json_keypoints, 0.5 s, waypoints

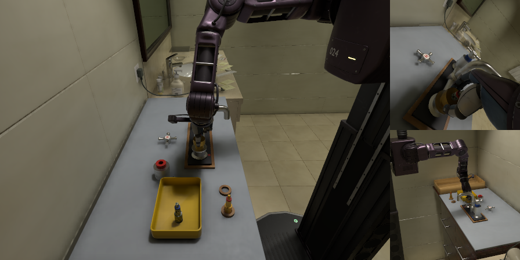R 457 -94 914, 0 0 -100, -14 -99 0, 32, tips 14 17 104, 20 61 105, 6 62 105, -8 34 48, -18 34 44. Base. Camera 504 477 1321, -5 -84 -54, -100 8 -3
{"arm": {"points": [457.3, -93.7, 1033.8, 460.7, -68.3, 913.7, 453.5, -120.1, 914.0], "thumb": [13.9, 16.6, 104.2], "index": [19.9, 61.3, 104.9], "middle": [5.7, 61.8, 105.1], "ring": [-8.3, 34.4, 48.0], "little": [-18.0, 33.8, 43.6]}, "base": [0.0, 0.0, 0.000]}

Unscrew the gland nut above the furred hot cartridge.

{"arm": {"points": [456.6, -94.7, 1034.5, 441.2, -83.9, 914.5, 472.2, -105.6, 914.5], "thumb": [13.2, 37.4, 98.4], "index": [18.7, 51.6, 102.9], "middle": [5.4, 51.9, 102.2], "ring": [-8.3, 34.5, 47.7], "little": [-17.7, 33.8, 43.6]}}
